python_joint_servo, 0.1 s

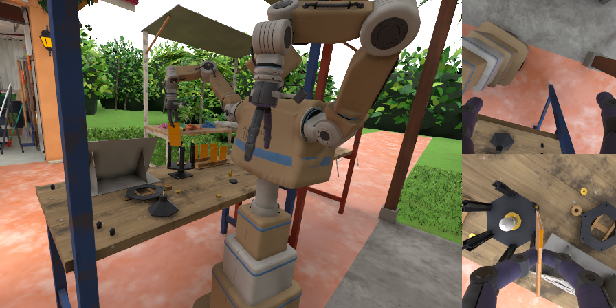R joints -9 136 -20 81 -70 56 40, 240 -607 338, -6 11 -99, 72 69 3, 0, tips 0 -7 145, 0 7 146. L joints 156 34 -122 110 -83 51 9, 315 284 410, 0 0 -100, 82 57 0, 126, tips 0 75 146, 0 -74 147. Torso joints 543. Base. Camera 640 673 515, -52 -82 -24, -85 52 9
right.servo_j([-0.159, 2.379, -0.356, 1.421, -1.220, 0.970, 0.706])
right.gripper.move(0.000)
right.move_thumb(0.000, -0.007, 0.145)
right.move_index(0.000, 0.007, 0.146)
left.servo_j([2.719, 0.593, -2.128, 1.927, -1.457, 0.887, 0.157])
left.gripper.move(0.126)
left.move_thumb(0.000, 0.075, 0.146)
left.move_index(0.000, -0.074, 0.147)
torso.move(0.543)
base.move(0.000, 0.000, 0.000)

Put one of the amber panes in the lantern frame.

right.servo_j([-0.058, 2.351, -0.349, 1.512, -1.225, 0.876, 0.764])
right.move_thumb(0.000, 0.016, 0.131)
right.move_index(0.000, -0.027, 0.123)
left.servo_j([2.720, 0.594, -2.127, 1.930, -1.457, 0.887, 0.158])
